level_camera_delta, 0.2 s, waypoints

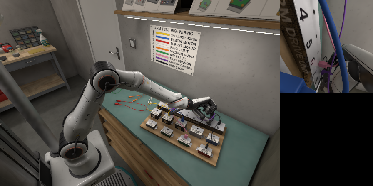R 400 659 569, 68 55 -48, 59 -2 81, 0, tips 24 54 154, 28 81 157, 9 64 90, -15 60 80, -31 59 73. Base. Camera 731, -4 60 80, 100 7 0

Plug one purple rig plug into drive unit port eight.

R498505500500500501500t503520489i502479488m500499499r500501499l500501499 B500500500
